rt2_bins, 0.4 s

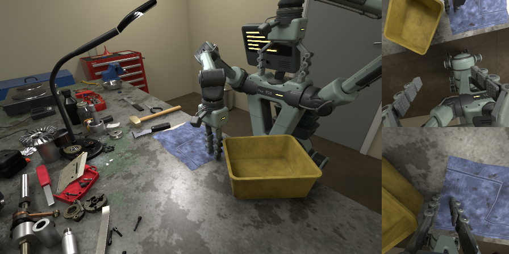R 578 99 923, 0 0 -100, -2 -100 0, 23. L 369 174 1131, 0 0 -100, 0 -100 0, 116. Camera 928 491 1316, -49 -72 -49, -80 60 -8

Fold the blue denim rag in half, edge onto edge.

0 128 128 124 128 128 128 228 128 128 128 128 128 128 0
